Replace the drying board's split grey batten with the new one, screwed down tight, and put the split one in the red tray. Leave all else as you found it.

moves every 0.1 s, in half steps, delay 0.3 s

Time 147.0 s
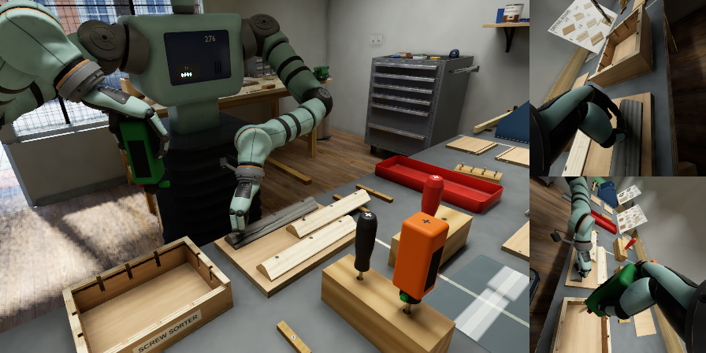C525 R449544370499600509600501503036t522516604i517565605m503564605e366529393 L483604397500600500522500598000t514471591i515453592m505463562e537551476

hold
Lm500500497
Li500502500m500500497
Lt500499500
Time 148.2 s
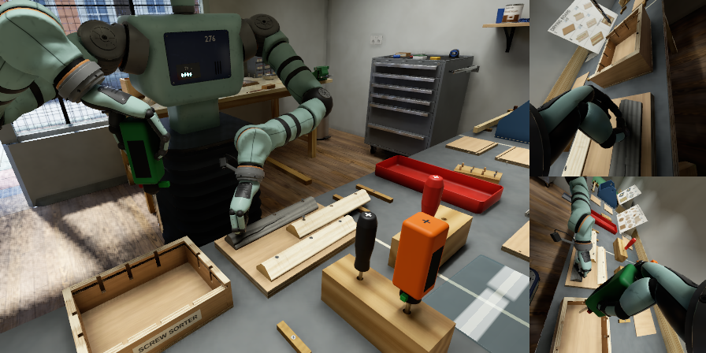C525 R448544370499600509600501503036t522516604i516565605m503564605e366529393 L483603397500600501522499598000t515470590i516455592m505463557e537551476

L501480504i500503499
L501482504
hold
L499494503
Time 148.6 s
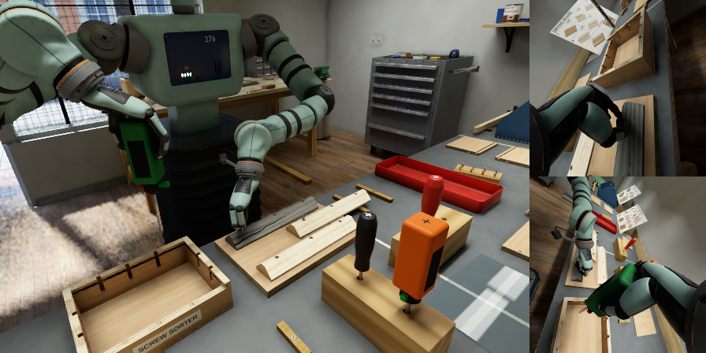C525 R448544370499600509600501503036t522516604i516565605m503564605e366529393 L483600397500600500522500598000t515469590i516456591m505463557e538549475

Lt500498500
Li500502499
Lt500498499
Lt500498499i500503499m500500499
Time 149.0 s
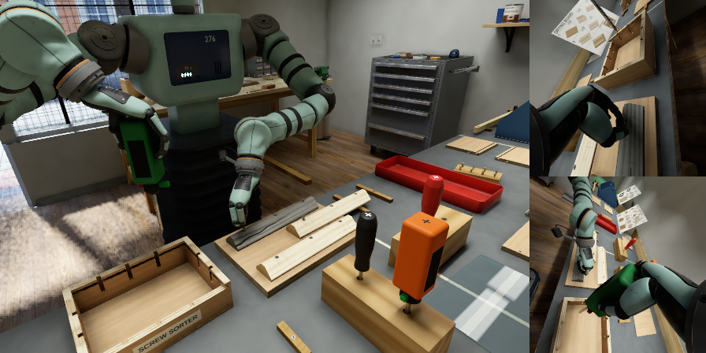C525 R449544370499600509600501503036t522516604i516565605m503564605e366529393 L483599397500600501522499598000t515468590i516457591m505463557e538549475

Lt500497499
L509488510t500499499i500501499
L520476519500502500500t500503500i499495500m500500502
L542478533500506500500t500507501i499490500
L562490550500510500500t500507502i499489501m500500506
L575498560500512500500t500505501
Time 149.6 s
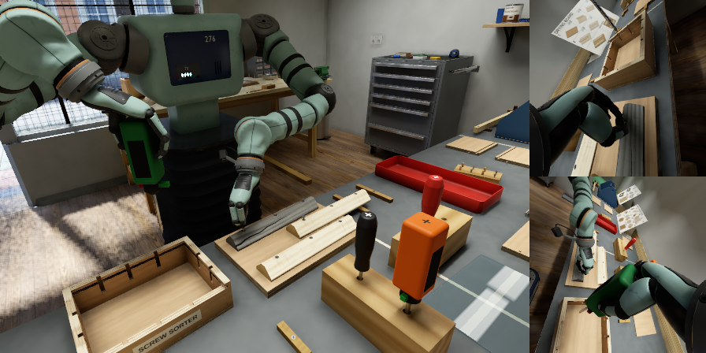C525 R448544370499600509600501503036t522516604i516565605m503564605e366529393 L484598398500600500522500598000t515467590i516458591m505463556e541548476

L581500565500514500500t500503500m500500503
L583500566500514500500m500500501
L581502565500514500500
L572502557501514502500
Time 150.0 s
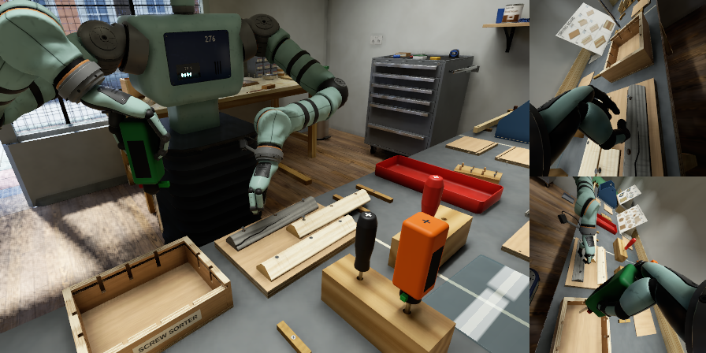C525 R449544370499600509600501503036t522516604i516565605m503564605e366529393 L498596409500600500530500596006t515474591i515447592m505464562e555544489

L562502550503512501500
L547500538502508499500
L531498526500506500500
L517498516
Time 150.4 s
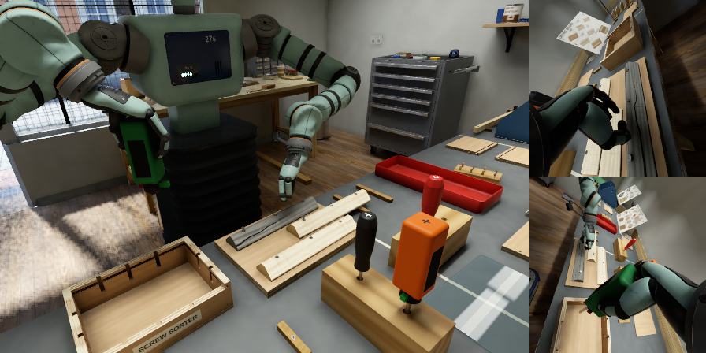C525 R449544370499600509600501503036t522516604i516565605m503564605e366529393 L515596421500600499539501592007t515475590i515446592m505464562e565538504

hold
hold
hold
hold
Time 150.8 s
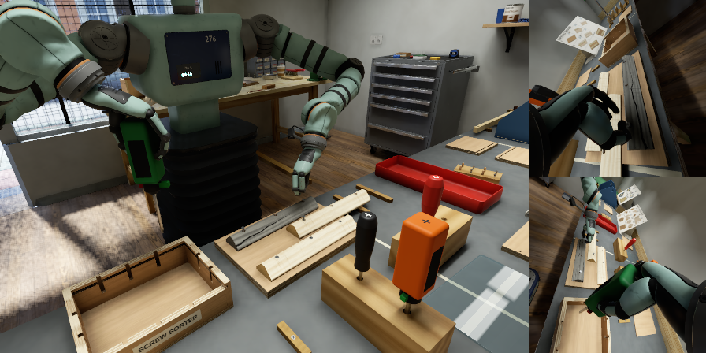C525 R449544370499600509600501503036t522516604i516565605m503564605e366529393 L521597426500600499543501590007t515475590i515446592m505464562e568535508

Rt498524493
hold
hold
L503510501
L504524501
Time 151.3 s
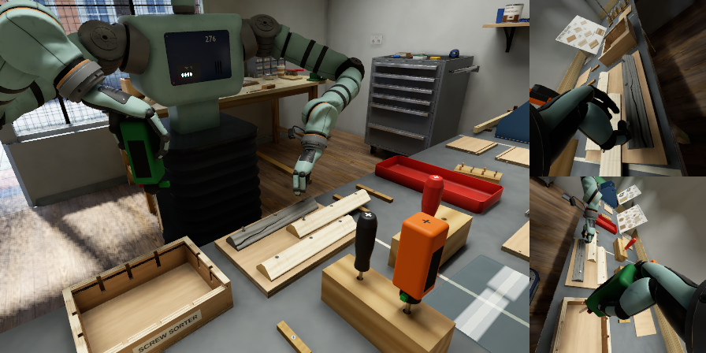C525 R449544370499600509600501503036t521516604i516565605m503564605e366529393 L521597426500600500543500590007t515475590i515446592m505464562e568535508

L503526501
L501520502
L501512502
L501508504
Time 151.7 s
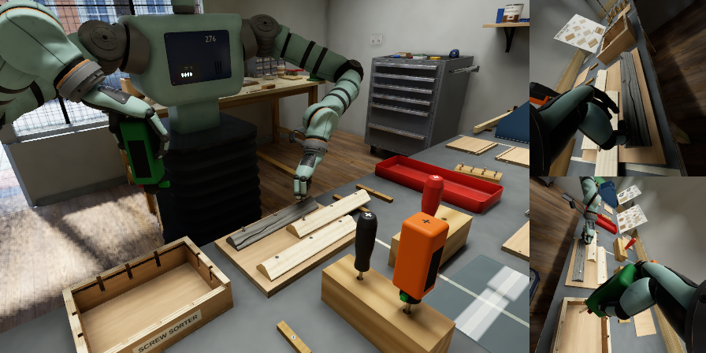C525 R449544370499600509600501503036t521516604i516565605m503564605e366529393 L521601426500600500543500591007t515475590i515446592m505464562e567537508

hold
hold
hold
hold
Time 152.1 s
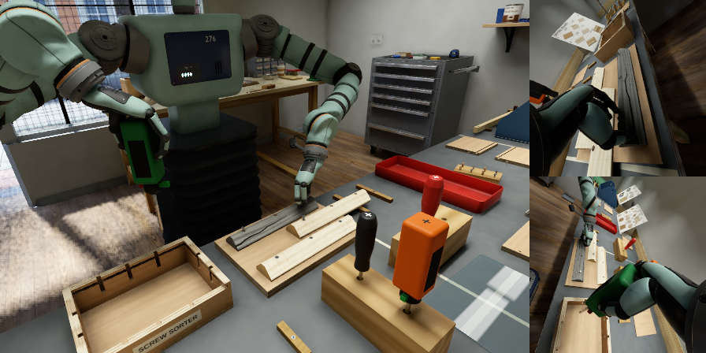C525 R449544370499600509600501503036t521516604i516565605m503564605e366529393 L521604425500600500543500590007t515475590i515446592m505464562e566539508

hold
hold
hold
hold
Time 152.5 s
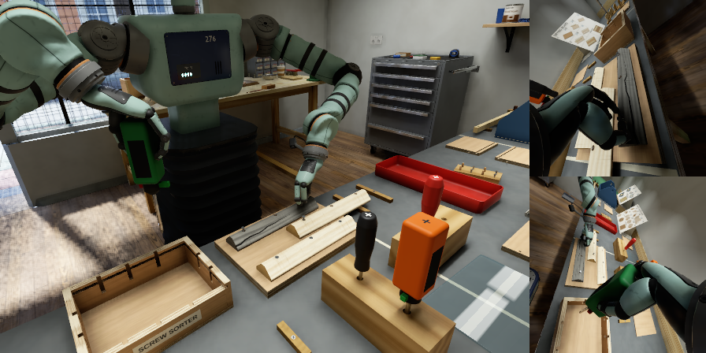C525 R449544370499600509600501503036t521516604i516565605m503564605e366529393 L521604426500600500543500590007t515475590i515446592m505464562e566539508

hold
Lt500499500i500501500
Lt500495500i500505500
hold
Li500505500
Li501505500
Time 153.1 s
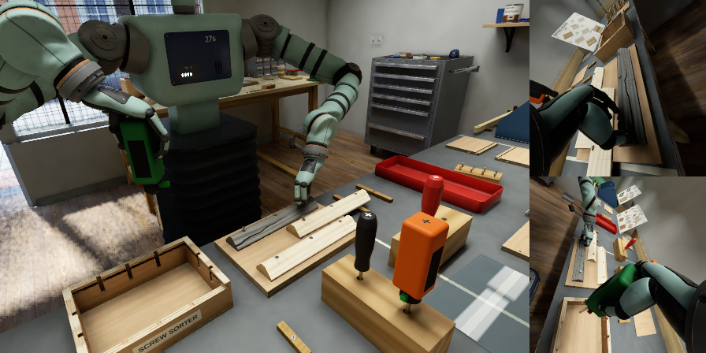C525 R449544370499600509600501503036t521516604i516565605m503564605e366529393 L521604426500600500543500590007t515475590i515446592m505464562e566539508

Lt500498500i501505500
Lt500503500i500501500
Lt500500499i500501499m500500499
Lt500499498i500502498m500500497
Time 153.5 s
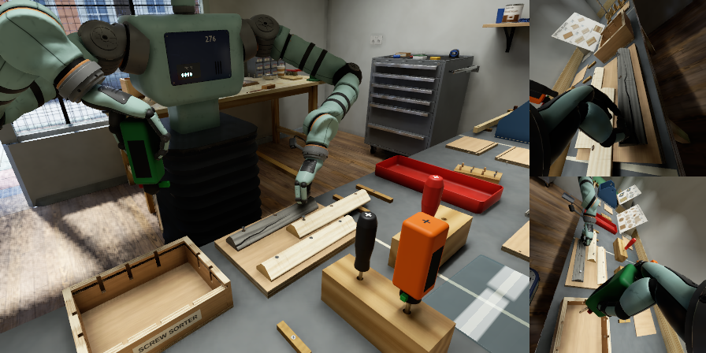C525 R449544370499600509600501503036t521516604i516565605m503564605e366529393 L521604426500600500543500590000t515470591i516452592m505464562e566539508

Lt500496498i500504498
Lt500497499m500500497
Lm500500497
hold
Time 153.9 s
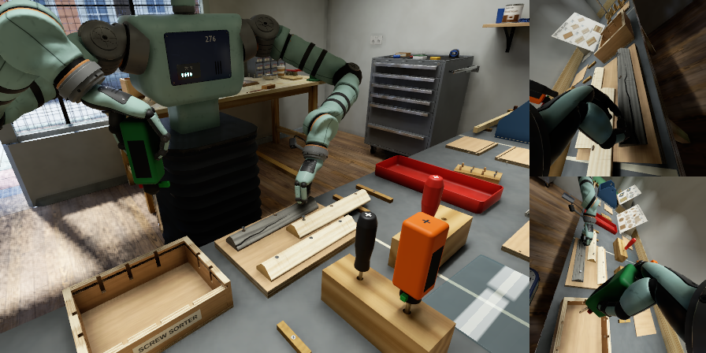C525 R449544370499600509600501503036t521516604i516565605m503564605e366529393 L521604426500600500543500590000t515471590i516454591m506464560e566539508

Lm500500498
Lm500499498
hold
hold
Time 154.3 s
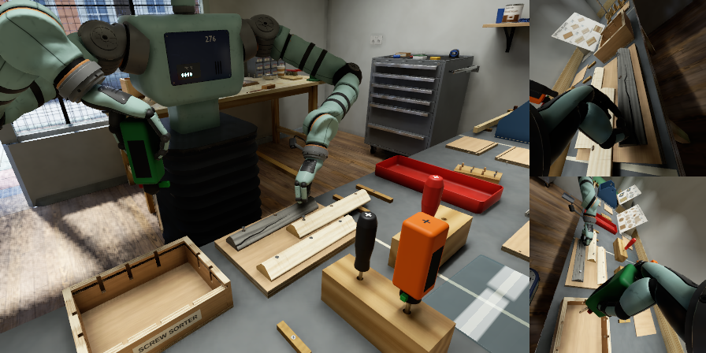C525 R449544370499600509600501503036t521516604i516565605m503564605e366529393 L521604426500600500543500590000t514471590i516454591m506464557e566539508

L499494503
L499492503
L501490502
L501492502i500502500
hold
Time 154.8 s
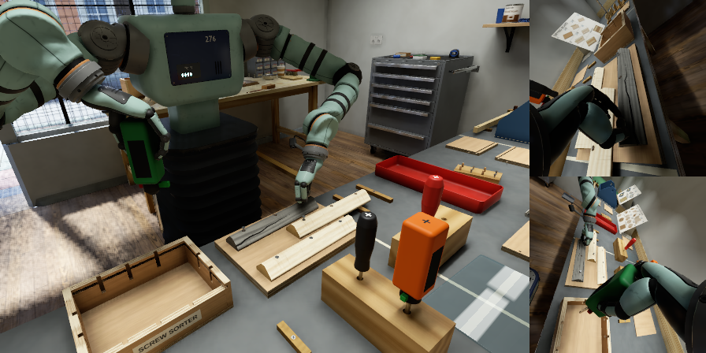C525 R449544370499600509600501503036t521516604i516565605m503564605e366529393 L521603426500600500543500590000t514471590i516454591m506463556e566539508

Lm500500501
Lt500498499
hold
hold
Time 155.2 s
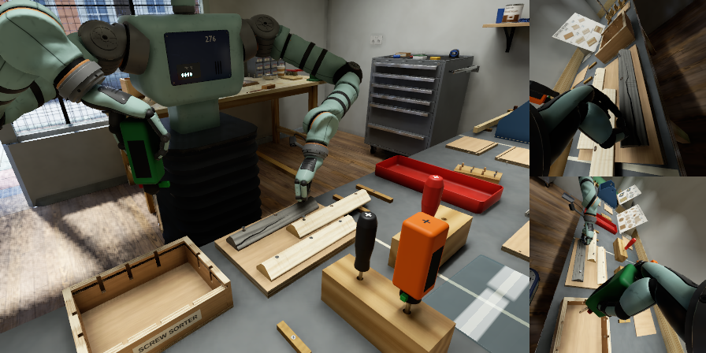C525 R449544370499600509600501503036t521516604i516565605m503564605e366529393 L521602425500600500543500591000t515470590i516455592m506463556e566538508

L501494502
L501490502
L498492501
L497496499
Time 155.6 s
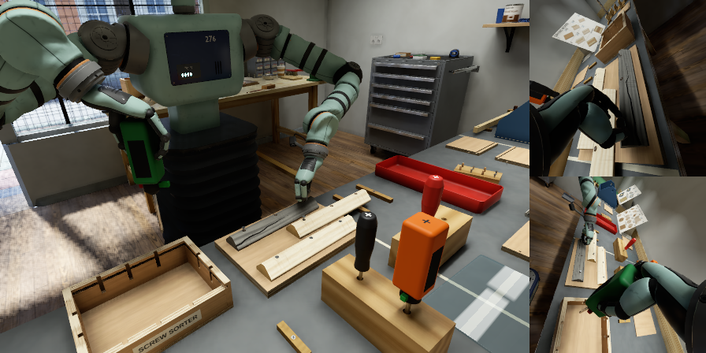C525 R449544370499600509600501503036t521516604i516565605m503564605e366529393 L521602425500600500543500590000t514470590i516455592m506463556e566538508

L497496497
L497496497
hold
hold
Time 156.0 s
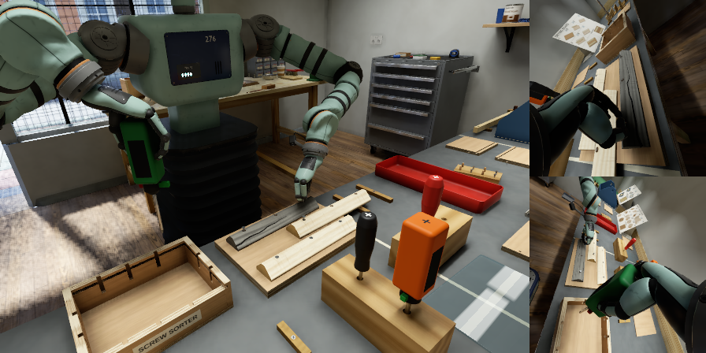C525 R449544370499600509600501503036t521516604i516565605m503564605e366529393 L521601425500600500543500590000t514470590i516455592m506463556e566538507

hold
L501492502
L501488504
L501484504
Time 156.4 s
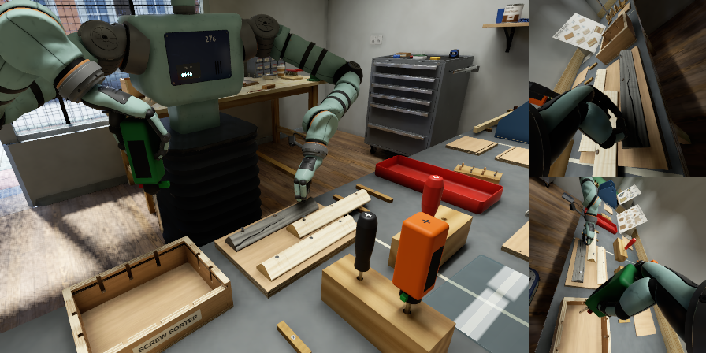C525 R449544370499600509600501503036t521516604i516565605m503564605e366529393 L521601424500600500543500590000t514470590i516455592m506463556e566538507

L499482503
L499482503
L501484502
hold
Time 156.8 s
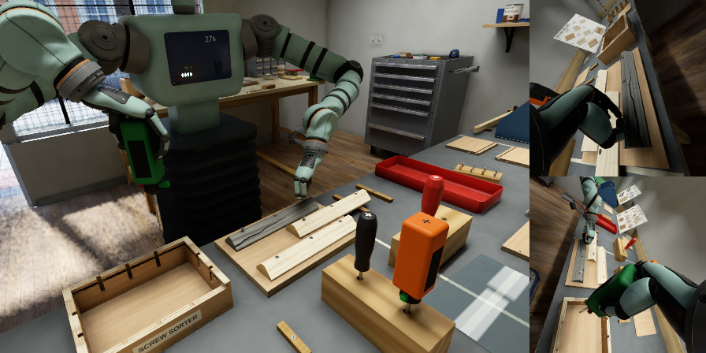C525 R449544370499600509600501503036t521516604i516565605m503564605e366529393 L521600424500600500543500590000t514470590i516455592m506463556e567537507

hold
hold
L499482504
L501468504
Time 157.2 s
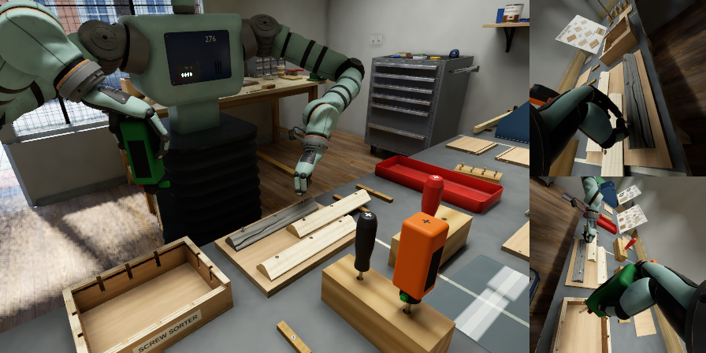C525 R449544370499600509600501503036t521516604i516565605m503564605e366529393 L521597424500600500543500591000t514470590i516455592m506463556e567535507

L514470498
L527480492
L538490488t501497499i500503498
L546500486
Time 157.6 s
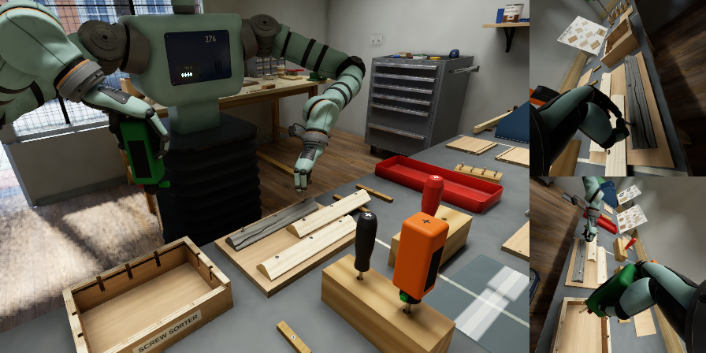C525 R449544370499600509600501503036t521516604i516565605m503564605e366529393 L521594424500600500543501590000t514470590i516455592m506463556e568533507

L548504485t501497500i501503498
L546504486
L536502489m500500499
L525500494
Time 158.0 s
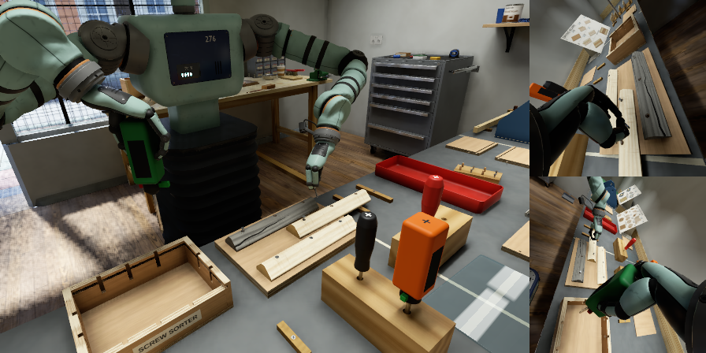C525 R449544370499600509600501503036t521516604i516565605m503564605e366529393 L529592421500600500543500590000t515470590i516455592m506463556e569530507

L512498498
hold
L501498502
hold
